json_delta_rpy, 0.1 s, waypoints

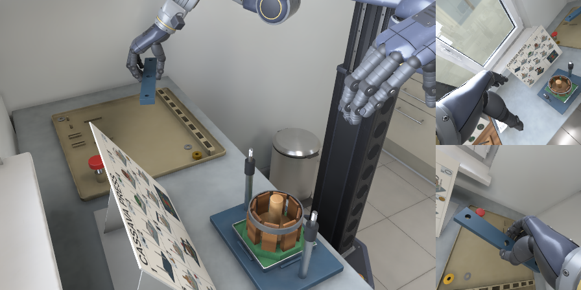R 468 -292 259, 0 0 -100, 88 -48 0, 31, tips 16 24 124, 21 70 125, 4 70 125, -13 70 122, -28 66 109. L 446 373 472, 0 0 -100, -88 48 0, 96, tips 15 12 123, 21 -106 124, 4 -106 125, -13 -107 122, -28 -104 102. Base. Camera 887 595 725, -48 -65 -59, -80 59 -1

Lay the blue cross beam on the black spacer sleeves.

{"right": {"position": {"x": -2.8, "y": 114.0, "z": 0.0}, "rotation": {"roll": -0.1, "pitch": -0.1, "yaw": 8.5}, "grip": 0.17, "thumb": {"thumb_x": 0.8, "thumb_y": 19.0, "thumb_z": -4.9}, "index": {"index_x": -0.3, "index_y": -10.9, "index_z": -2.7}, "middle": {"middle_x": 0.5, "middle_y": -4.5, "middle_z": -1.6}, "ring": {"ring_x": 0.2, "ring_y": -1.5, "ring_z": -0.6}, "little": {"little_x": 0.1, "little_y": -0.1, "little_z": 0.0}}, "left": {"position": {"x": 0.3, "y": -0.3, "z": -0.5}, "rotation": {"roll": -0.4, "pitch": -0.4, "yaw": 0.0}}, "base": {"forward": 0.1, "left": -0.3, "turn_left": 0.0}}
